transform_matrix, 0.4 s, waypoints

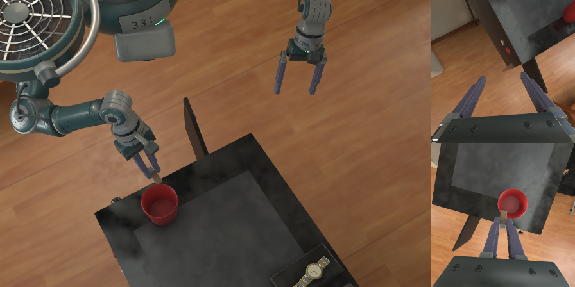R 394 -137 478, 35 10 -93, 19 -98 -3, 15. L 377 277 489, 30 -27 -91, -44 -89 13, 80. Camera 865 -262 1734, -34 21 -92, 49 87 2
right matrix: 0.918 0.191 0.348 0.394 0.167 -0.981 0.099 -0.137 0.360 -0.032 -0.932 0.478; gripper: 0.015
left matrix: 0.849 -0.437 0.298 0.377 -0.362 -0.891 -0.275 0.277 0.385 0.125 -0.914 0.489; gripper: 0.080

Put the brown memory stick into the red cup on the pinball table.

right matrix: 0.944 0.113 0.309 0.431 0.107 -0.994 0.036 -0.151 0.312 -0.001 -0.950 0.476; gripper: 0.001
left matrix: 0.849 -0.437 0.297 0.377 -0.362 -0.891 -0.275 0.277 0.385 0.126 -0.914 0.489
